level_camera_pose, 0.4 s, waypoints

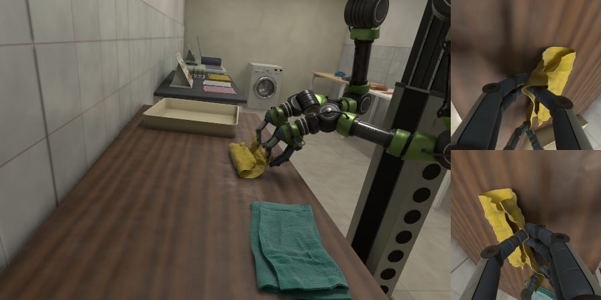R 179 365 1009, -40 90 -15, 91 41 0, 0, tips 0 -5 147, 12 5 148, -12 4 147. L 200 379 885, -41 91 10, -91 -40 -11, 0, tips 0 7 146, 12 -4 148, -12 -5 148. Base. Camera 1249, 4 37 93, 99 -10 0
R545591502460590485591541500000t500500500i500500500m500500500 L550595471459591510409460489000t500500500i500500500m500500500 B500500500

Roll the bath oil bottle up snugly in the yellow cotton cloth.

R544591502462591485592539500000t500515493i500487495m500490496 L549594471461591510408462490000t500486493i500512495m500513494
